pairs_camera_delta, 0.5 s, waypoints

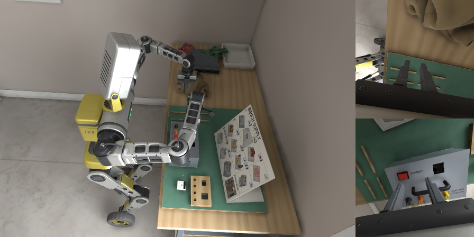R 81 39 1265, -5 64 76, -3 76 -64, 48. L 50 -191 1505, -5 64 76, 100 6 2, 23. Base. Camera 1988, 5 -64 -76

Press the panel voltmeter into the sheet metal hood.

R: position x=-31 y=+125 z=-97 rotation rx=+0.1 ry=+0.9 rz=+1.4 grip=+6 | L: position x=+0 y=+0 z=+0 rotation rx=+0.1 ry=+0.0 rz=+0.0 | base forward=+0 left=+0 turn_left=+0.0
